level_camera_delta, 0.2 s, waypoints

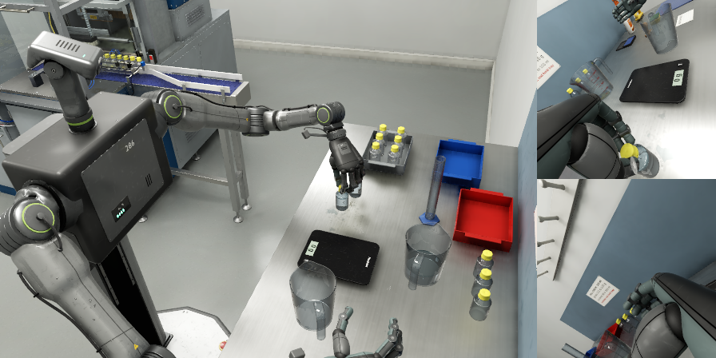R 148 864 579, 39 0 92, 92 0 -39, 77, tips 18 8 148, 25 103 149, 5 104 149, -15 104 145, -33 106 130. L 163 978 1171, 0 100 0, -37 0 93, 16, tips 18 -38 148, 25 -73 148, 4 -72 148, -15 -68 145, -32 -70 130. Camera 1073, -5 62 78, 100 8 0

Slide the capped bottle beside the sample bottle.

R500500500500500500501t500500500i500500500m500500500r500500500l500500500 L500500500500500500485t501479493i498512495m501509496l500500500
